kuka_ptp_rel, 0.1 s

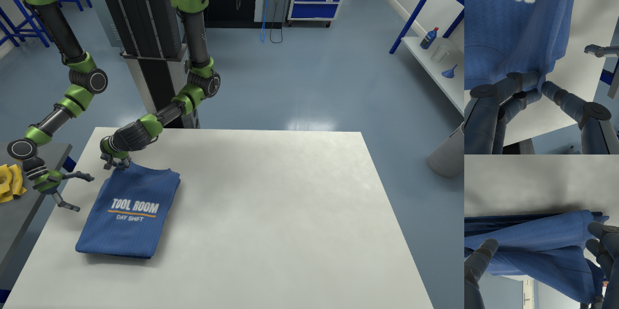R joints 18 -7 93 46 -63 158, 449 -192 885, -7 57 -82, -100 -7 4, 108, tips 0 -63 146, 12 62 146, -12 62 147. L joints -28 -12 110 54 -71 112, 351 -61 960, 0 -33 -94, 0 -94 33, 0, tips 0 8 143, 12 -11 145, -12 -6 145. Torso joints 768. Base. Camera 766 426 1677, -58 -6 -81, -11 99 0

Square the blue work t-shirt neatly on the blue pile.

R: GRIP(108.3)
